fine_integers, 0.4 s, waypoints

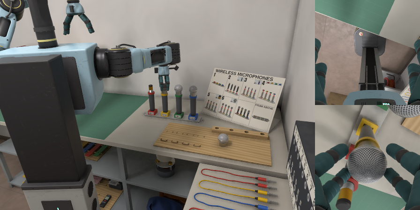R 574 -386 978, -1 1 -100, -99 -11 1, 45, tips 19 -31 130, 19 31 131, -19 30 131, -19 -31 131. L 482 38 1338, 0 0 -100, 0 -100 0, 112, tips 19 66 131, 19 -66 131, -19 -66 131, -19 66 131. Base. Camera -741 -406 1441, 91 5 -40, 2 -100 -6
57391,-38566,97798,23405,-20910,-215,4524,1896,-3063,13048,1857,3080,13091,-1857,3035,13058,-1857,-3105,13098,48225,3771,133838,-31397,-4,29,11170,1857,6610,13104,1857,-6608,13104,-1857,-6608,13104,-1857,6613,13102,0,0,0

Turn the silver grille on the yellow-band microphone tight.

57365,-38556,97781,30304,-8180,-156,4538,1896,-3083,13051,1857,3031,13098,-1857,3011,13063,-1857,-3079,13102,48222,3783,133837,-31388,-5,18,11170,1857,6610,13104,1857,-6608,13104,-1857,-6608,13104,-1857,6613,13102,-7,-24,-2
